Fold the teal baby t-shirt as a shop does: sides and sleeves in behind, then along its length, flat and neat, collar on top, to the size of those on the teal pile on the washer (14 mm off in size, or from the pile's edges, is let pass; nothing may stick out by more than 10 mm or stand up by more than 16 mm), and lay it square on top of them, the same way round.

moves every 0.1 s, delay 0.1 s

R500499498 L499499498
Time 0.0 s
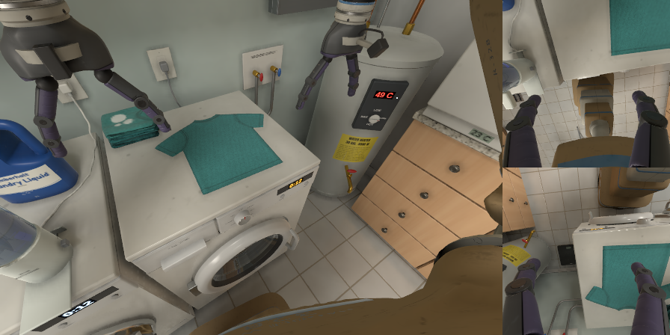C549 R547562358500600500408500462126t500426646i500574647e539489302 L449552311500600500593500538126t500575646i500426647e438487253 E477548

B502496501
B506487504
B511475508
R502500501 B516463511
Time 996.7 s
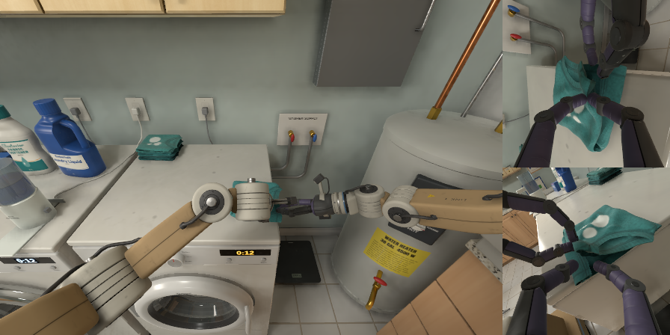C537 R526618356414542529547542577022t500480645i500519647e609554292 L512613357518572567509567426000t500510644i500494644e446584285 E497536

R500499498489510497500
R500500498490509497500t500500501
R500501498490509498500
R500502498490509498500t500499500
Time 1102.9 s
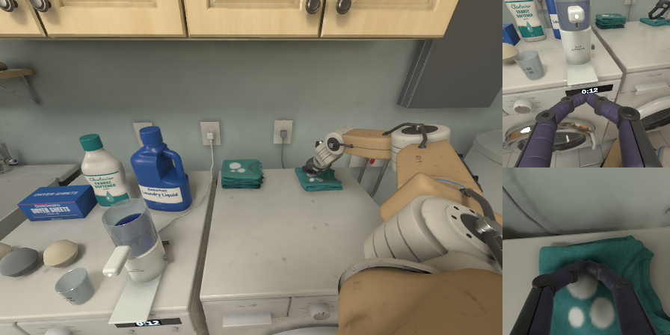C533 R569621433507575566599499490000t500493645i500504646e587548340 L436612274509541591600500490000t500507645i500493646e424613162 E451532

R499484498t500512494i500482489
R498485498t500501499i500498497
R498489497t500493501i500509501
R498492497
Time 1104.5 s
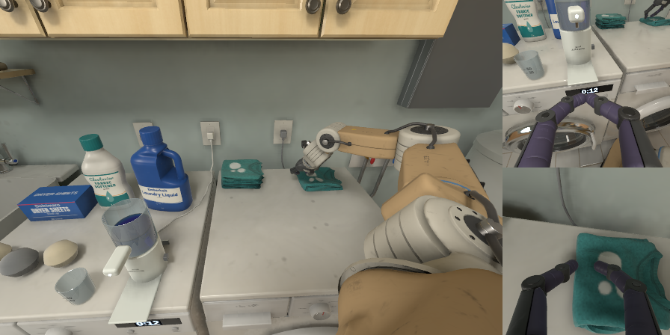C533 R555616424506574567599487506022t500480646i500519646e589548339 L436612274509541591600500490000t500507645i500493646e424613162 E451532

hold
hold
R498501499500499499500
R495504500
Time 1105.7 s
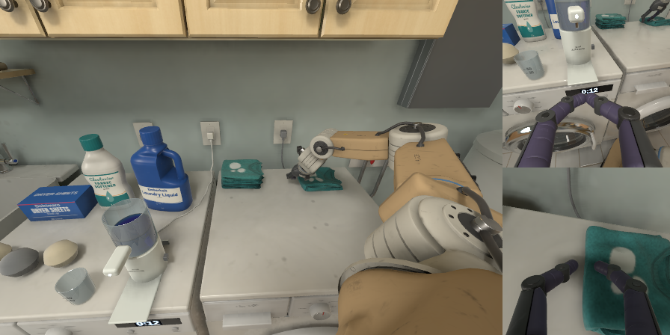C533 R553622424506574567599485507022t500480646i500519646e586548341 L436612274509541591600500490000t500507645i500493646e424613162 E451532

hold
hold
hold
R500499499t500502499i500497499
Rt500508498i500489497
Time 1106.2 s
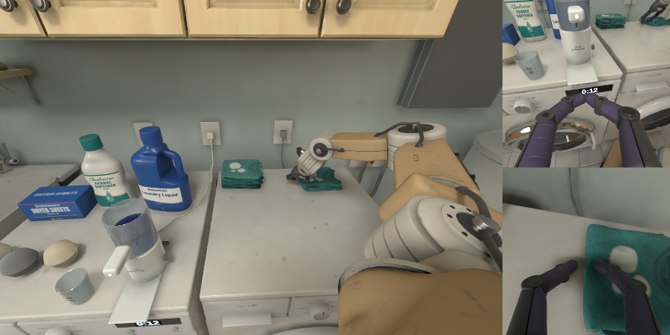C533 R553622424506574567599485507021t500481646i500518646e586548341 L436612274509541591600500490000t500507645i500493646e424613162 E451532

Rt500503499i500495499
Rt500508498i500489496
Rt500500501i500500501
R501499498t500505499i500492498
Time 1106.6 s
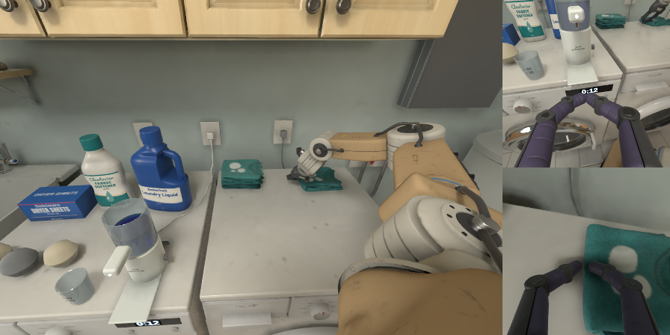C533 R553623424506574567599485507005t500488644i500509644e586548341 L436612274509541591600500490000t500507645i500493646e424613162 E451532

Rt500501502i500501503
Ri500500502
Rt500502501i500500502
R500497499t500504500i500497501
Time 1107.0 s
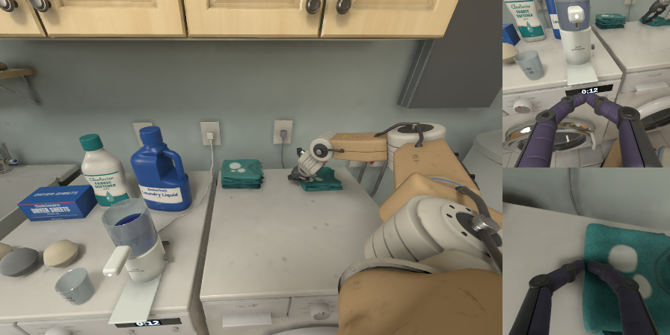C533 R553623424506574567599485507003t500490646i500509646e586548341 L436612274509541591600500490000t500507645i500493646e424613162 E451532

Rt500505500i500496500
Rt500504500i500495500
Rt500505500i500494500
Rt500505500
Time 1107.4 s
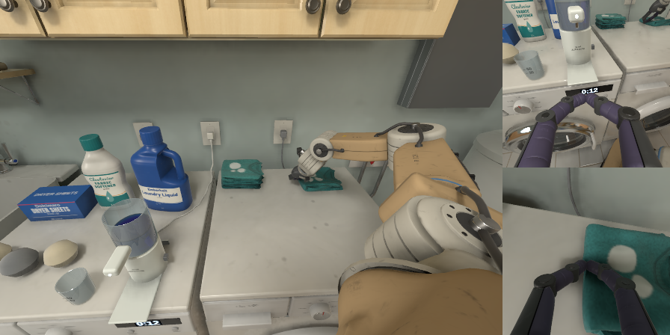C533 R553623424506574567599485507000t500494646i500506648e586548341 L436612274509541591600500490000t500507645i500493646e424613162 E451532

Ri500496499
Rt500510495i500484492
Rt500518490i500472484
Rt500523486i500465477
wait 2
R500497498
hold
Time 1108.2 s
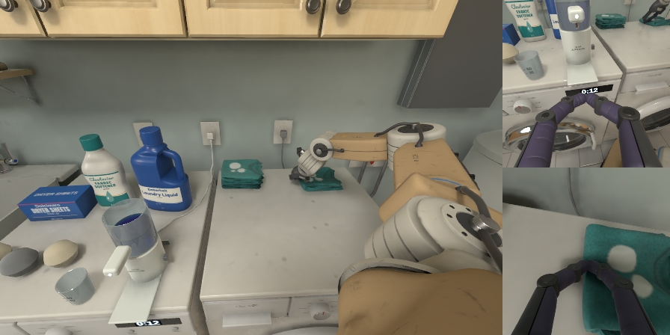C533 R553623424506574567599485507000t500496646i500506648e586548341 L436612274509541591600500490000t500507645i500493646e424613162 E451532

R500497499
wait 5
R500494499
R500491498
R500489498
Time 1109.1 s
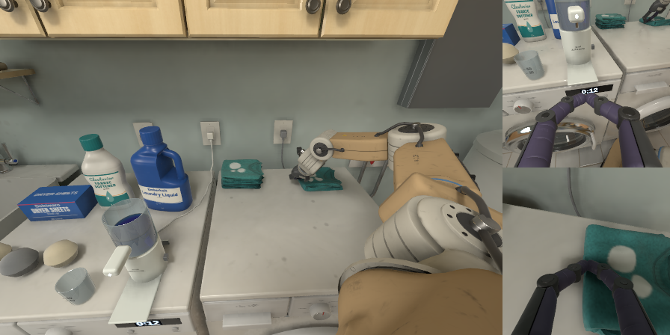C533 R553621424506574567599485507000t500496646i500506648e586547341 L436612274509541591600500490000t500507645i500493646e424613162 E451532

R500489499
R501492499t500511492i500477485
R502496499499500501500t500492498i500501495
R502498499499500502500t500484500i500519499
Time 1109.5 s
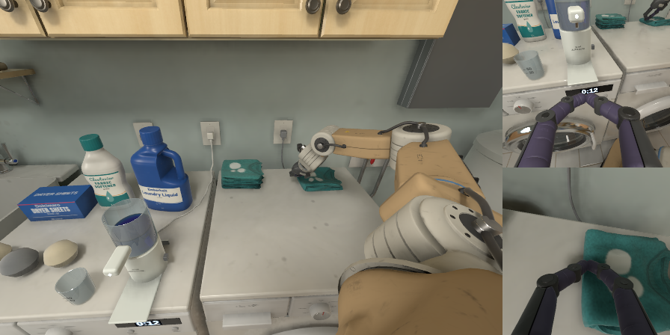C533 R553619424506574567599485507000t500496646i500506648e587547340 L436612274509541591600500490000t500507645i500493646e424613162 E451532

R502498499500500502500t500481501i500521501
R502497499500500502500t500485501
R502497499500500502500t500492500i500508500
R502498499500500502500
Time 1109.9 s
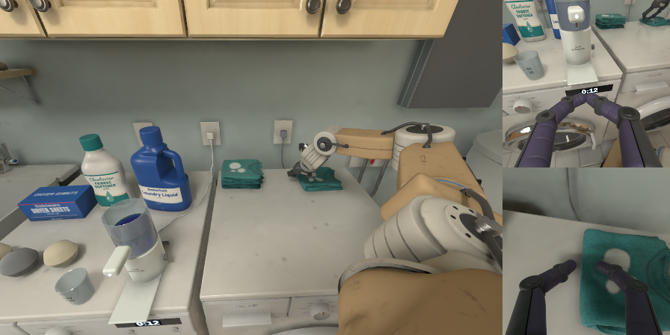C533 R554618424504575566599488507031t500476646i500523647e588548340 L436612274509541591600500490000t500507645i500493646e424613162 E451532

R502498498500500502500
R502498498500500503500
hold
R501498499500500502500
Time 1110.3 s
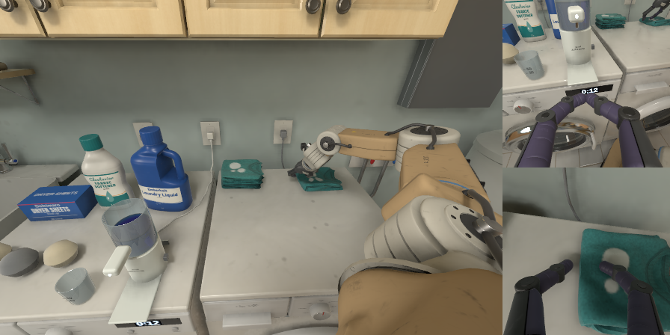C533 R555618424501575566599492507037t500473646i500526646e590548338 L436612274509541591600500490000t500507645i500493646e424613162 E451532

R502498499500500502500
R502500499
R501503498
R500504498
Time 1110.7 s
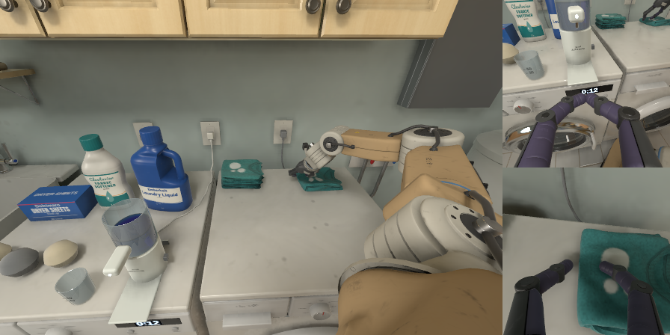C533 R555619424500575566600494507037t500473646i500526646e590549338 L436612274509541591600500490000t500507645i500493646e423613162 E451532

R500504498
R500504499
R500503499
hold
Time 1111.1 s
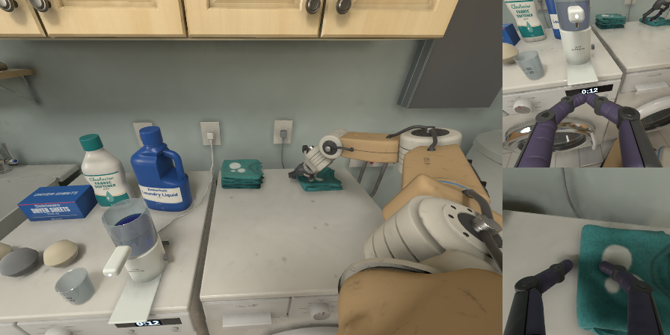C533 R555621424500575566600494507037t500473646i500526646e590549338 L436612274509541591600500490000t500507645i500493646e423613162 E451532

hold
hold
R500499498
R500500498500501500500
R500500498
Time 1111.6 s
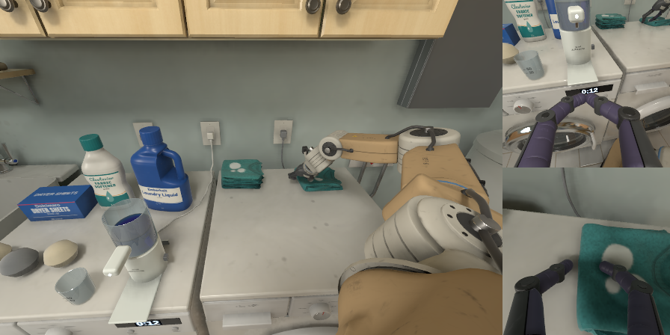C533 R555622424500575566600494507037t500473646i500527646e590549338 L436612274509541591600500490000t500507645i500493646e423613162 E451532

R500500499
R500500499
R500500498
R500500498
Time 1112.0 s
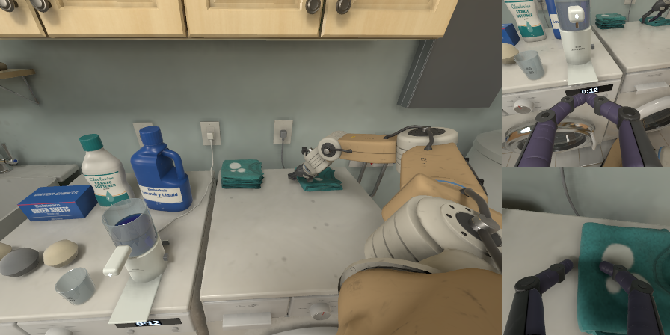C533 R555623424500575566600494506037t500473646i500527646e589549339 L436612274509541591600500490000t500507645i500493646e424613162 E451532

R500498499i500500501
hold
hold
Ri500499500
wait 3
R500499498500500499500
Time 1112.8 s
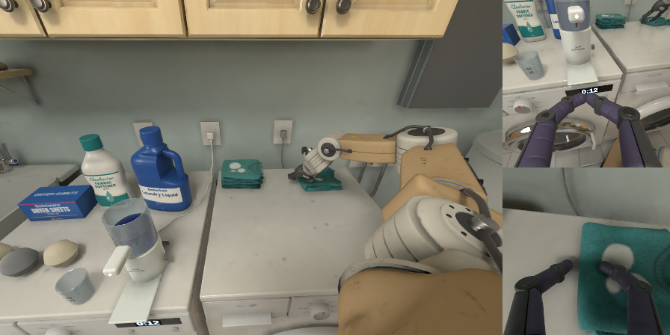C533 R555623424500575566600494506037t500473646i500527647e589549339 L436612274509541591600500490000t500507645i500493646e424613162 E451532

R500500498500500498500
R500500499500500497500
R500500499500500496500
R500500499501500496500
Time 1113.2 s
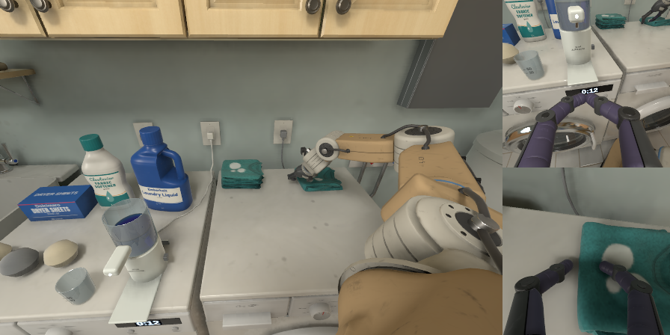C533 R555623424503575566599490506037t500473646i500527647e588548340 L436612274509541591600500490000t500507645i500493646e424613162 E451532

R500498499500500500500
R501498499500500500500
hold
hold
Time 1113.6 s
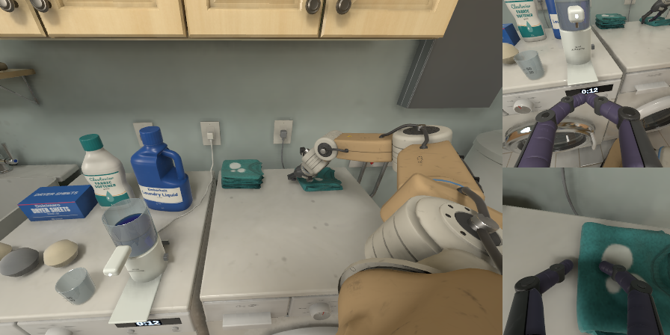C533 R555623424504575566599488507036t500473646i500526647e588548340 L436612274509541591600500490000t500507645i500493646e424613162 E451532

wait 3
R500499498t500499501
R500500498500500503500
R500500498
R500500498
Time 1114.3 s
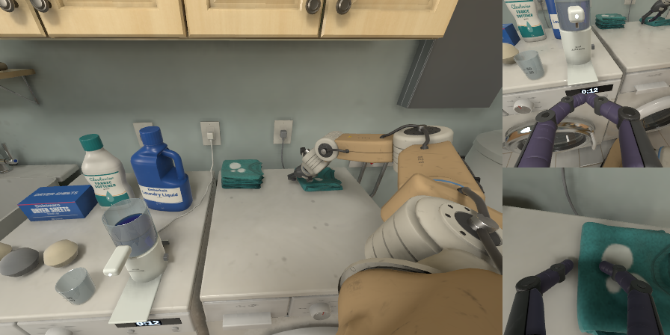C533 R555623424503575567599491506036t500473646i500526647e588548340 L436612274509541591600500490000t500507645i500493646e424613162 E451532

Ri500500499
Rt500501500i500498500
R499500498t500504499i500495499
R498500498t500507498i500489498
R498500498t500513496i500481494
R498500498t500516494i500475491
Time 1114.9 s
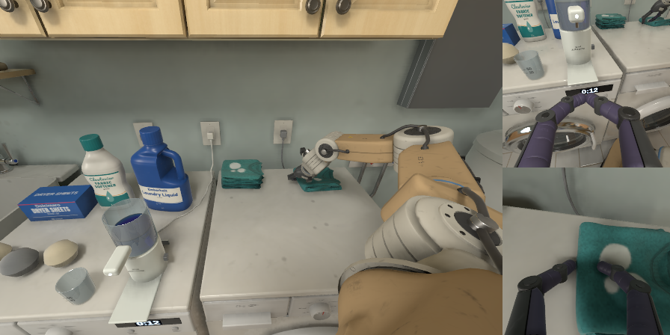C533 R554623424503575567599491506020t500481644i500518644e588548340 L436612274509541591600500490000t500507645i500493646e424613162 E451532

R497499498t500516495i500477491
R497499498500500499500t500510497i500486495
R497499498t500506499i500492498
R498499498500500499500t500503500i500495500
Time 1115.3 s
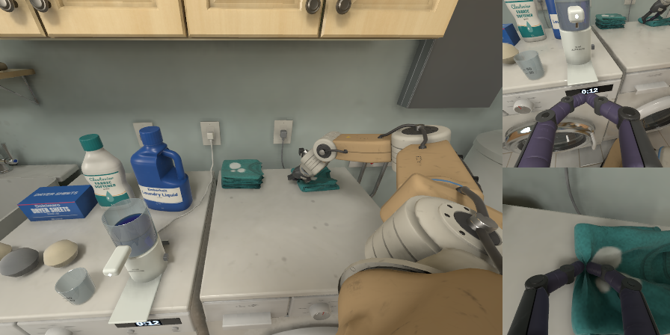C533 R553623423503575566599490506001t500490642i500507642e587548340 L436612274509541591600500490000t500507645i500493646e424613162 E451532

R498499499500500499500i500496500
R497500499t500502500i500497500
R497500499500500498500t500504499i500495498
R497500498t500505499i500494498
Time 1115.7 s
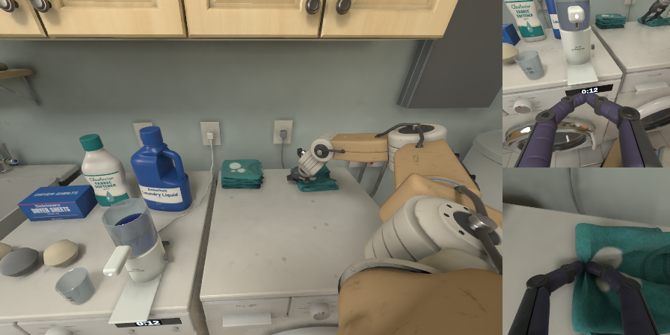C533 R552624424504575567599489506002t500489644i500508643e586548341 L436612274509541591600500490000t500507645i500493646e424613162 E451532

R498500499500500498500t500511496i500485494
R498500498501500498500t500516492i500477488
R498500498501500498500t500516492i500476487
R497500499500500498500
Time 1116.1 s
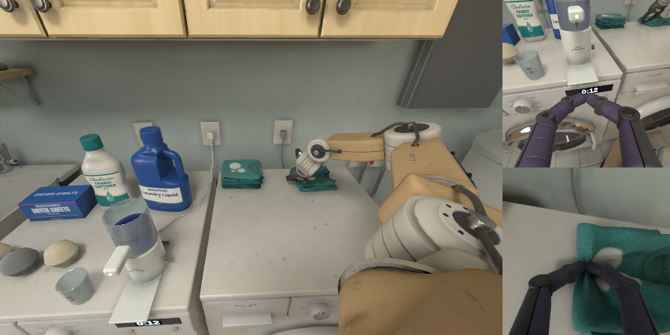C533 R551624423507574567599485506000t500491644i500508643e585548342 L436612274509541591600500490000t500507645i500493646e424613163 E451532

R497500499500499498500
R498500499500499498500
hold
hold
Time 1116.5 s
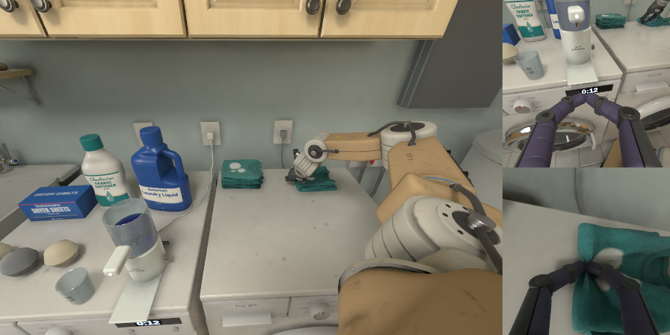C533 R551624424508573567598483507000t500491644i500508643e583547343 L436612274509541591600500490000t500507645i500493646e424613163 E451532

hold
R499499499
hold
Rt500516491
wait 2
R500498498t500516492
R500496498
R500495499
R499494499t500514493i500479490
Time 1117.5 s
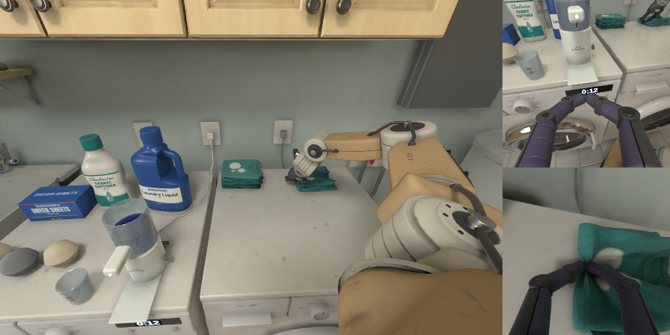C533 R551623423508574567598483507000t500491644i500508644e583547343 L436612274509541591600500490000t500507645i500493646e424613162 E451532

R499494499t500508496i500488495
R499494499t500506498i500491497
R498495499500501501500
R497495499500501502500
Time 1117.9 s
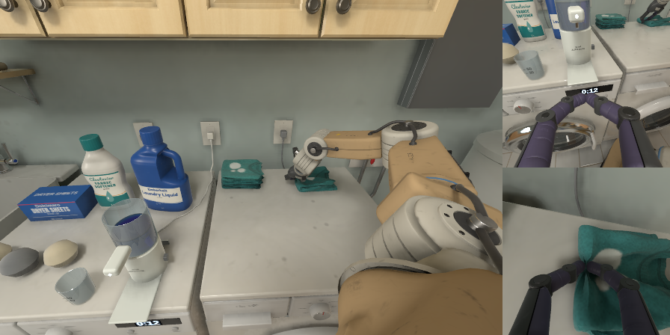C533 R550622423508574567598483507001t500490645i500508644e583547343 L436612274509541591600500490000t500507645i500493646e424613162 E451532

R496495500500501502500t500507497i500490496
R494494500500500502500t500508497
R492494500500500503500
R491495500500500503500
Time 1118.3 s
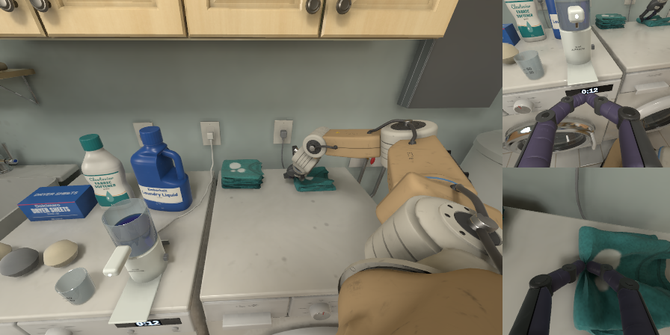C533 R548620424507574567599485506001t500490645i500508645e583547343 L436612274509541591600500490000t500507645i500493646e424613162 E451532

R491495501500501502500i500489496
R490495501500501502500
hold
R498498499t500509496i500489495
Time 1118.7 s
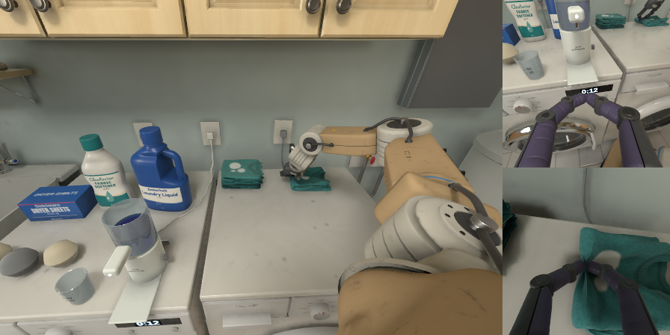C533 R544619424505574567599489505001t500490645i500508645e580546344 L436612274509541591600500490000t500507645i500493646e424613162 E451532

hold
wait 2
R496497499
R492496499500501499500
R490496499500502497500
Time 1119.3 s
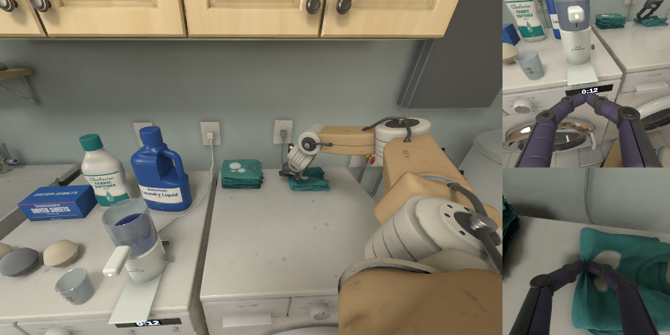C533 R543619425505574567599489505001t500490645i500508645e580546345 L436612274509541591600500490000t500507645i500493646e424613162 E451532

R490495499501502497500
R490494499501501498500
R491494499500501498500
R491493500500502497500
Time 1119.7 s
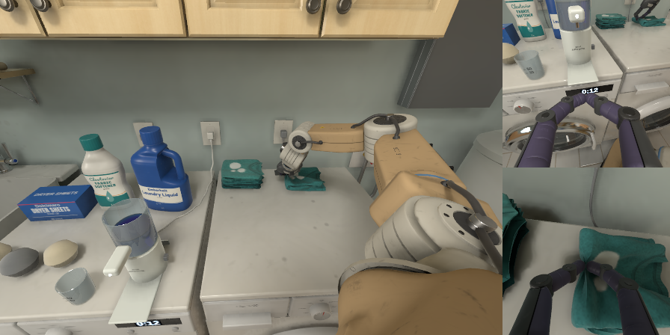C533 R539618425508574567599486503001t500490645i500508645e574545347 L436612274509541591600500490000t500507645i500493646e424613162 E451532

R491493500500502497500
R490493499500502498500
R490492499501502498500
R491492499
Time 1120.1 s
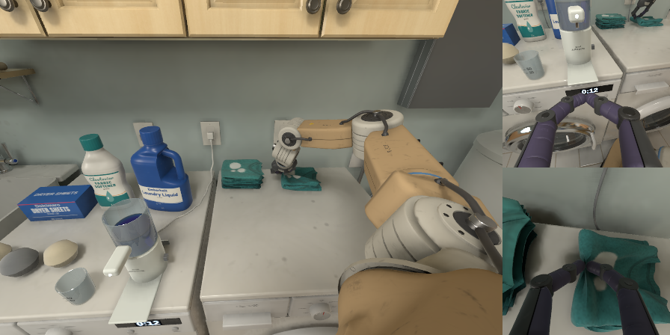C533 R536616425513574566598483501001t500490645i500508645e568543349 L436612274509541591600500490000t500507645i500493646e424613162 E451532

R491491499
R491490499
R491489499
R491489499
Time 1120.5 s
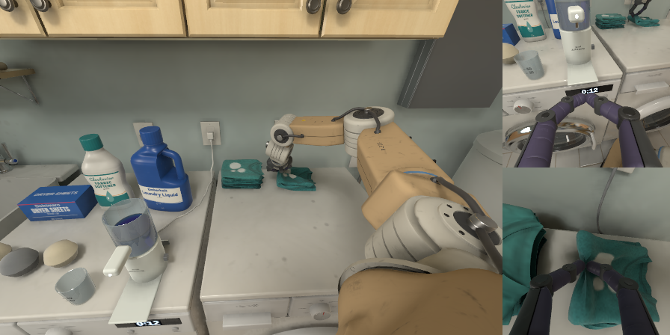C533 R531612426514573567598481499001t500490645i500508645e563542351 L436612274509541591600500490000t500507645i500493646e424613162 E451532

R490488500
R491487500
R491486499
R491485498
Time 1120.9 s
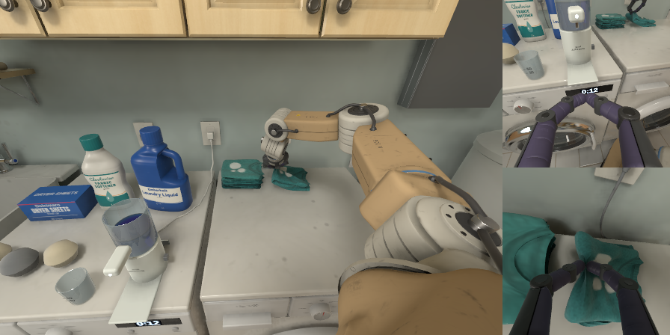C533 R527608426514573567598481499001t500490645i500508645e560540351 L436612274509541591600500490000t500507645i500493646e424613162 E451532

R492486499
R495490499
hold
hold
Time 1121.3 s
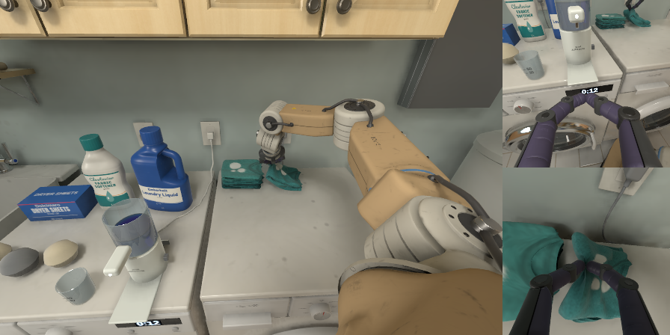C533 R525604426514573567598481499001t500490645i500508645e558538351 L436612274509541591600500490000t500507645i500493646e424613162 E451532

hold
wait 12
R499493499
R497489499
R496488498
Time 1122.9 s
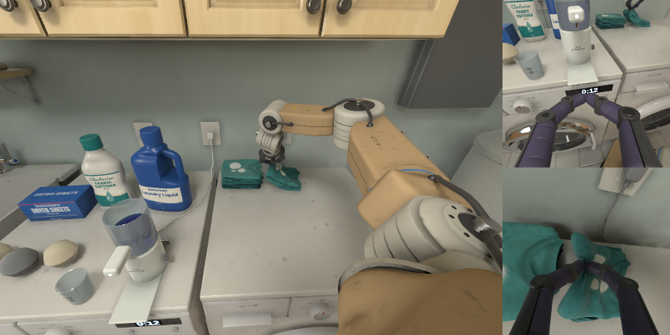C533 R524603426514573567598481499001t500490645i500508645e558538351 L436612274509541591600500490000t500507645i500493646e424613162 E451532

R495489498500500499500
R494490499
R492492499
R492493499
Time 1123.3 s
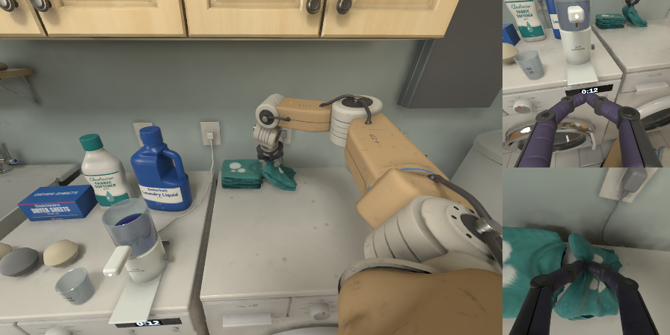C533 R522599427515573567598481499001t500490645i500508645e555536352 L436612274509541591600500490000t500507645i500493646e424613162 E451532

R491494498501500501500
R490495498502500501500
R488496498502500501500
R487496499502499501500
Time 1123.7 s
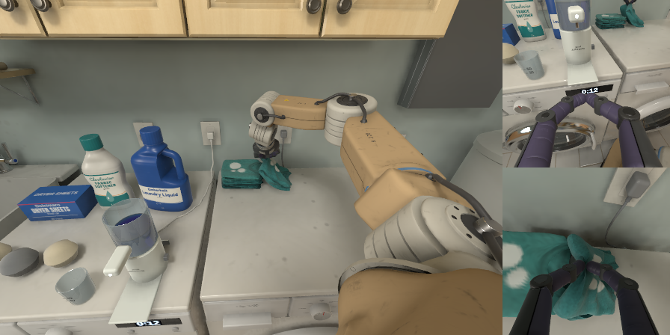C533 R518598427514572568598482499001t500490645i500508645e552536352 L436612274509541591600500490000t500507645i500493646e424613162 E451532

R486496499502499501500
R486497499502500501500
R486498499
R485498499
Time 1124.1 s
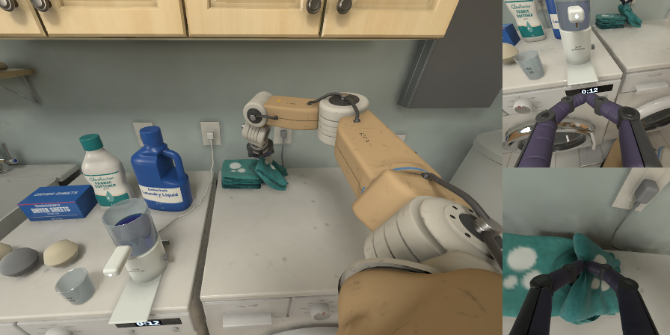C533 R512597427513571570599483499001t500490645i500508645e547536352 L436612274509541591600500490000t500507645i500493646e424613162 E451532

R484498498
R483499498 Li500503499
R483500499
R483500499
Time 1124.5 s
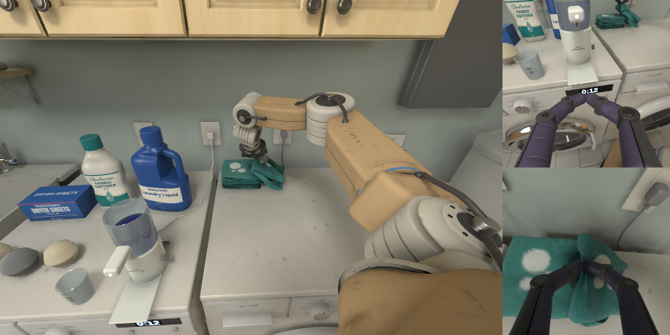C533 R506598427513571570599483499001t500490645i500508645e540536352 L437612274509541591600500490000t500507645i500493646e424613162 E451532

R483500499
R484499498501499501500
R484500498502499501500
R486501498
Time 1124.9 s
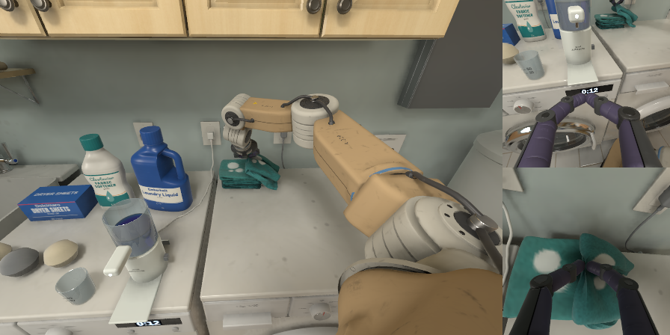C533 R499598428512570570599483499001t500490645i500508645e535536351 L437612274509541591600500490000t500507645i500493646e424613162 E451532

R485501499502500501500
R485500499503500501500
R486501498503499501500
R486501498503499501500
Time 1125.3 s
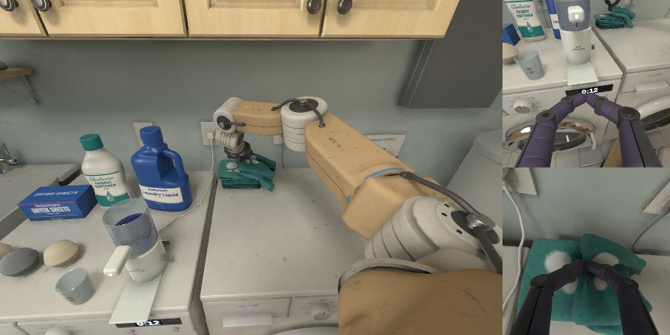C533 R493599428511569572599484499001t500490645i500508645e530538350 L437612274509541591600500490000t500507645i500493646e424613162 E451532

R486501498503500501500
R486501498503500501500 Li500504499
R487502498
hold
